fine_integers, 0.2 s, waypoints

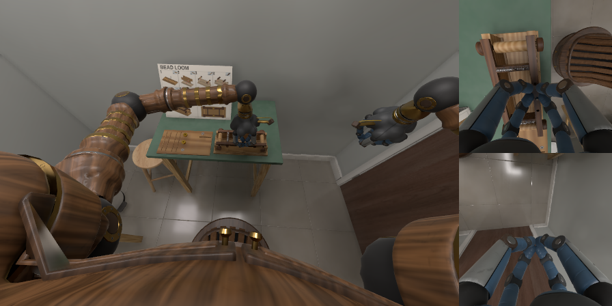R 556 -510 218, 27 -15 -95, 72 -62 31, 5, tips 0 -13 178, 11 0 179, 0 12 178, -12 0 178. L 566 -16 97, -5 -8 -100, -71 -70 9, 11, tips 0 16 177, 17 -3 177, 3 -15 175, -17 5 176. Base. Camera 104 5 732, 52 7 -85, 12 -99 0
55626,-50983,21776,26071,12042,2679,479,0,-1271,17845,1138,-22,17851,-21,1168,17843,-1190,-31,17806,56631,-1631,9652,28095,-11778,-276,1105,0,1553,17683,1735,-280,17667,254,-1512,17546,-1703,477,17570,0,0,0

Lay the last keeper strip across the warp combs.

55631,-50979,21765,26075,12045,2677,0,0,-1052,17739,738,-18,17646,-15,759,17641,-884,-24,17614,56651,-1615,9232,28135,-11781,-304,55,0,1187,17475,1067,19,17308,-1,-1102,17293,-1148,36,17281,9,-1,-1
